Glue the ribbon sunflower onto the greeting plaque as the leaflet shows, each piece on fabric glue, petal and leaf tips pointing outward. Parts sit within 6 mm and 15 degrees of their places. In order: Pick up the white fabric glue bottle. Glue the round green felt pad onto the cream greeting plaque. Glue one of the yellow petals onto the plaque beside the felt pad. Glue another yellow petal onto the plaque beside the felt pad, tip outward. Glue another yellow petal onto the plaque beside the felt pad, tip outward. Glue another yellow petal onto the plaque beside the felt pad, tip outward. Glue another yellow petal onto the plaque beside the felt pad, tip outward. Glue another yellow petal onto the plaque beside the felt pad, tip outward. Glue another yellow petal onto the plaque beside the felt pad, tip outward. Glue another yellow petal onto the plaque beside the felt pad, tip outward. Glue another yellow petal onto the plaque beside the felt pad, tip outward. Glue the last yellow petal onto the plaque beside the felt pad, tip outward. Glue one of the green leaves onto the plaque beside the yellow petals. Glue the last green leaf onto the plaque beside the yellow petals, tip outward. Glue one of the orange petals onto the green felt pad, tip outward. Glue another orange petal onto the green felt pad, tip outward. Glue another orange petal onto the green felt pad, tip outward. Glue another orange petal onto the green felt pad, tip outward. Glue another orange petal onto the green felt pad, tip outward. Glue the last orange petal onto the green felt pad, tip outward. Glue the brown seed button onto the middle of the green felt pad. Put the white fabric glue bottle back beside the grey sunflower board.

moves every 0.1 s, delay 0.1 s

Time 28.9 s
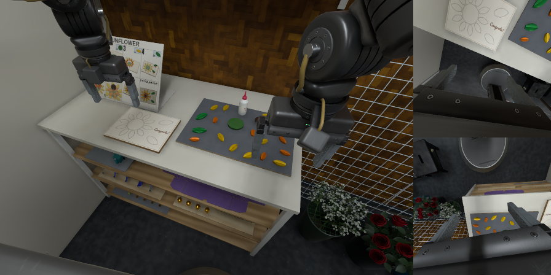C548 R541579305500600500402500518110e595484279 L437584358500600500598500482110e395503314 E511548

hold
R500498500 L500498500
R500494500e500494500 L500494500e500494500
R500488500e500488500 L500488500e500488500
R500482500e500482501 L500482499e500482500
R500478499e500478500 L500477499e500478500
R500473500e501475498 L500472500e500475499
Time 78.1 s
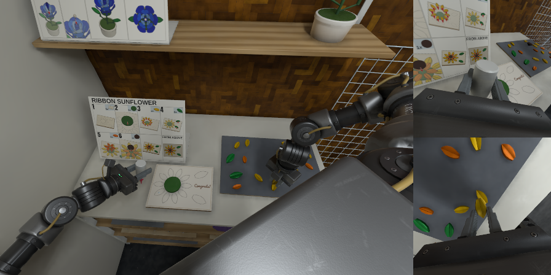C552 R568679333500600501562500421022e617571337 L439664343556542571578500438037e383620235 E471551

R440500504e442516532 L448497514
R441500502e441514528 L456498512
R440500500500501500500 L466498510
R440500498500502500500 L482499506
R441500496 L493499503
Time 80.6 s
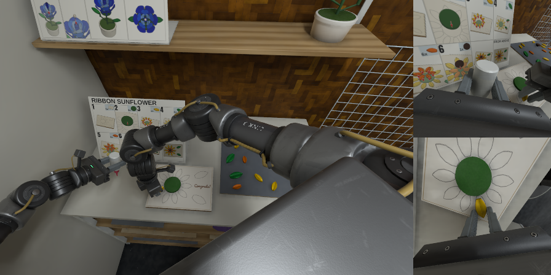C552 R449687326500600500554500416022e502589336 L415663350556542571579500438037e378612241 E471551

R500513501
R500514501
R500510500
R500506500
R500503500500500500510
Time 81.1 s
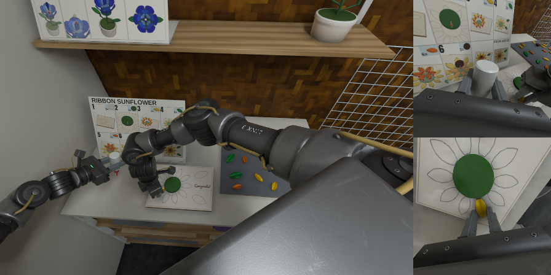C552 R449691326500600500554500416022e501592334 L415663351556542571579500438037e378612241 E471551

R500501500500500500505
hold
L500500500
R500497500
R501486500
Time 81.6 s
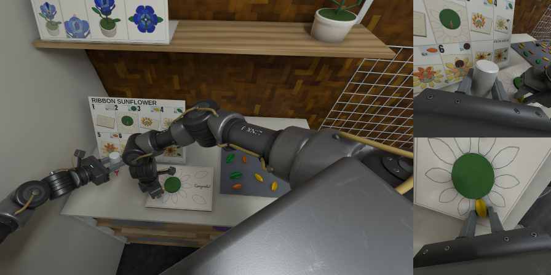C552 R449692326501600500554500416027e501592334 L415663350556542571579500438037e378612241 E471551

R504474501500499500500
R518469507500496500500
R534472514500492500514 L501500500
R548482520500490500500e544483534 L507500498
R555492523500489500500e549487531 L516500495
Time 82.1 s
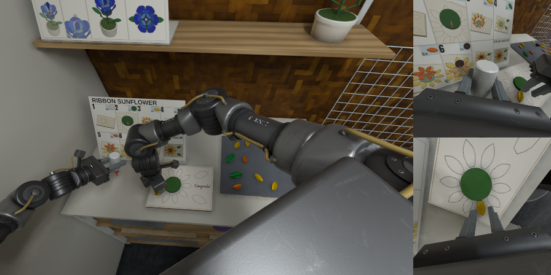C552 R456682328500600501558500418027e508586342 L415663351556542571579500438037e378612241 E471551

R557498524500489500500e552489527 L525501490
R557500525499489499500e554491523 L532501487
R556499527499489499500 L538501485
R555500528500489499500 L540501485
R555500529500489500500 L541501484
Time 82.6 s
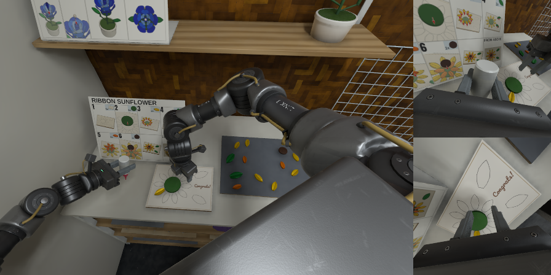C552 R482679340500600500572500430041e533581355 L427664346556542571579500438037e380616237 E471551

R555500530500489500500 L541501484e508511491
R553500531500489500500 L540501484e509511492
R552499532500489500500 L540503485
R551499533500489500500 L540506484
R551500534500490500500 L539508485
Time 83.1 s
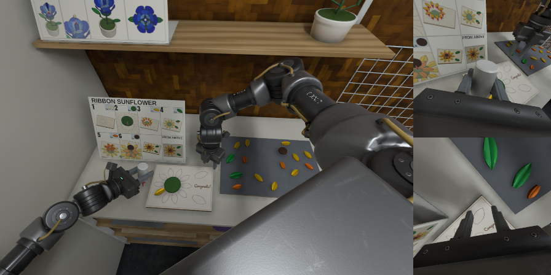C552 R508679355500600501583500445041e558576359 L446665338556542571579500438037e384623232 E471551

R551502536500490500500e538487498 L538510485
R550503537500490500500e533489497 L535512487
R547504538500489500500 L528512489
R547505538500489500500 L519511492
R546507539500489500500 L510506496
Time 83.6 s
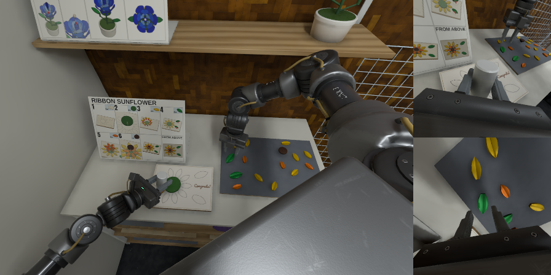C552 R532680372500600500592500460041e576571358 L463669332556542571579500438037e393630229 E471551

R545509538501489500500
R538509533501491500500 L500500500
R530507526501493500500
R517503515500496500500
hold
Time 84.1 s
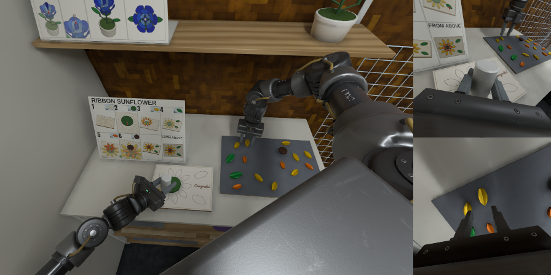C552 R551684389500600500597500476041e582572356 L466671331556542571579500438037e395631228 E471551

hold
hold
R500500501
R500500501
R500507500 L501503500
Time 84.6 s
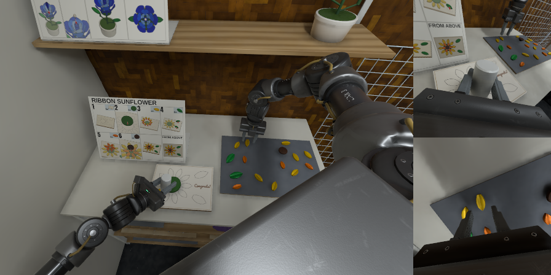C552 R553684390500600500597500477041e582572356 L466671331556542571579500438037e395631228 E471551

R499519500500499500500 L502509502
R498524501 L503513502
R499519501 L502511502
R500510500 L500508500
hold
